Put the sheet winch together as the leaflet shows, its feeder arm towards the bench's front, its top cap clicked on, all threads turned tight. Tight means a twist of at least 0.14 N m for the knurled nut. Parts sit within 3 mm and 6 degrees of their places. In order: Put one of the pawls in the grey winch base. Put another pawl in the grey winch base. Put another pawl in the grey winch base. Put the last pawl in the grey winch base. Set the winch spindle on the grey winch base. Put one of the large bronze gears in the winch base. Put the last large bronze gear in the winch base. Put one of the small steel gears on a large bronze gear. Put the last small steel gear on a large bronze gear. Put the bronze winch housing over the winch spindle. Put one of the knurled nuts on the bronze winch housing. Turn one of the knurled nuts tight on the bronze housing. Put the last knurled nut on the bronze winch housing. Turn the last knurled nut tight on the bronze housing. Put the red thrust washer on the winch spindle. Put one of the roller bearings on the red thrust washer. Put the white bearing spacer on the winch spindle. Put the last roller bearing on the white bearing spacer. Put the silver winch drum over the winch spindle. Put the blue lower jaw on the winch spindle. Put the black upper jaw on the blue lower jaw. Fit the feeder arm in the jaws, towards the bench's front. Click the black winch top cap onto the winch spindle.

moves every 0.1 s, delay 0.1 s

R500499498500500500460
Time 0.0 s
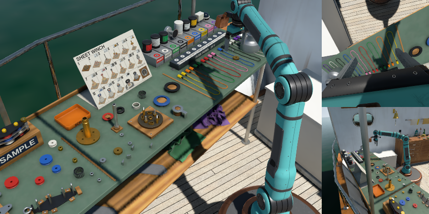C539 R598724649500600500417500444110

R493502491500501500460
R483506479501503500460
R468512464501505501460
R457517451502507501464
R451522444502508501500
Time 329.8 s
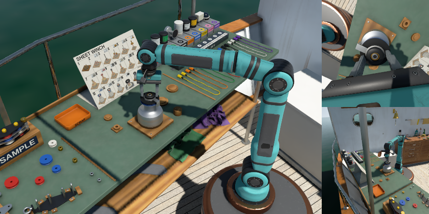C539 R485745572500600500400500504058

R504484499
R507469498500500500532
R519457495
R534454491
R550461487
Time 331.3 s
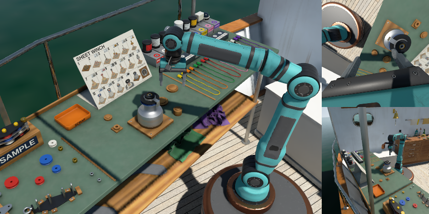C539 R512724565500600500400500504090

hold
R501499499
hold
hold
hold
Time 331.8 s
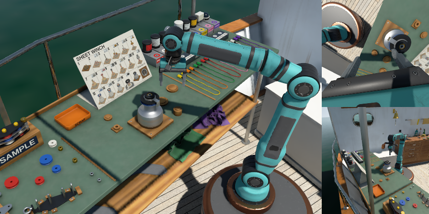C539 R512724564500600500400500504090

done
